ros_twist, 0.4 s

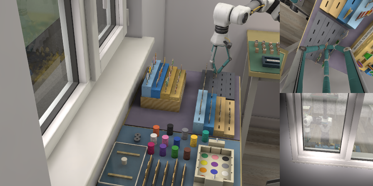R 581 -164 84, 0 0 -100, 100 10 0, 4, tips 0 -11 200, 5 4 200, -7 5 200. Base. Camera 453 1395 937, 26 -80 -54, -95 -31 0

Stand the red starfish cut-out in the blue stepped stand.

twist: {linear: {x: -0.072, y: 0.215, z: 0.043}, angular: {x: 0.00, y: 0.00, z: 0.00}}
gripper: {position: 0.001}
thumb: {thumb_x: 0.000, thumb_y: 0.034, thumb_z: -0.012}
index: {index_x: -0.033, index_y: -0.020, index_z: -0.017}
middle: {middle_x: 0.044, middle_y: -0.026, middle_z: -0.018}
cmd_vel: {linear: {x: 0.000, y: 0.000}, angular: {z: 0.000}}
